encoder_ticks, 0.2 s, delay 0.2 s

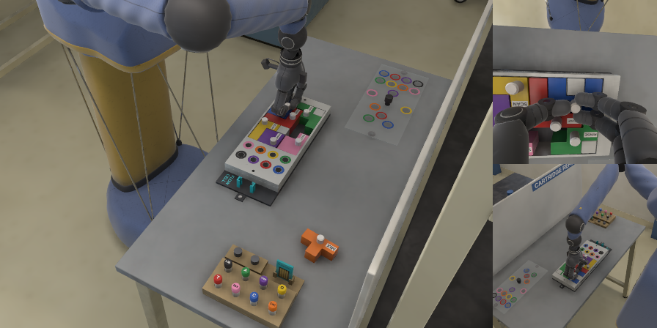R joints 106 14 -112 123 -63 4 97, 543 72 890, -3 6 -100, -17 98 6, 3, tips 0 -17 158, 15 9 159, -15 8 159. Torso joints 673. Base. Camera 1201 -902 1916, -43 52 -74, 76 65 1
3254,2206,772,3446,1330,2090,3150,3,0,-17,158,15,9,159,-15,8,159,673,0,0,2048

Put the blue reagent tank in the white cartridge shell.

3253,2206,771,3446,1331,2090,3149,15,0,-22,159,15,20,160,-15,20,160,673,0,0,2048
